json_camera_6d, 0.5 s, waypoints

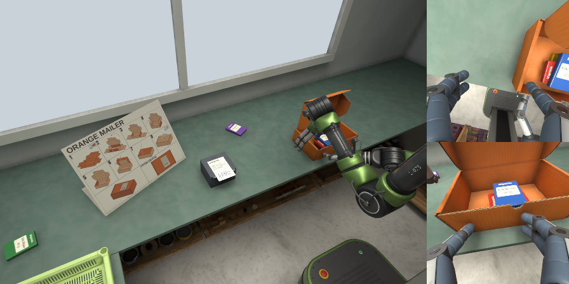R 556 46 1179, -30 -16 94, 94 -23 26, 79, tips 0 -49 145, 12 47 147, -12 48 146. L 411 0 1114, -13 65 75, 84 -33 43, 98, tips 0 58 145, 12 -57 147, -12 -57 146. Base. Camera 1685, 0 -73 -68
{"right": {"position": [0.556, 0.046, 1.179], "rotation": [-0.179, -0.958, -0.224, 0.937, -0.235, 0.257], "gripper": 0.079, "thumb": [0.000, -0.049, 0.145], "index": [0.012, 0.047, 0.147], "middle": [-0.012, 0.048, 0.146]}, "left": {"position": [0.411, 0.000, 1.114], "rotation": [-0.524, -0.688, 0.501, 0.842, -0.331, 0.426], "gripper": 0.098, "thumb": [0.000, 0.058, 0.145], "index": [0.012, -0.057, 0.147], "middle": [-0.012, -0.057, 0.146]}, "base": [0.000, 0.000, 0.000]}

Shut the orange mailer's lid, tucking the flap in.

{"right": {"position": [0.556, 0.046, 1.180], "rotation": [-0.178, -0.958, -0.224, 0.938, -0.234, 0.256], "gripper": 0.079, "thumb": [0.000, -0.049, 0.146], "index": [0.012, 0.047, 0.147], "middle": [-0.012, 0.048, 0.147]}, "left": {"position": [0.294, -0.086, 1.161], "rotation": [-0.665, -0.543, 0.513, 0.734, -0.347, 0.584], "gripper": 0.099, "thumb": [0.000, 0.058, 0.145], "index": [0.012, -0.058, 0.147], "middle": [-0.012, -0.058, 0.146]}, "base": [0.000, 0.000, 0.000]}
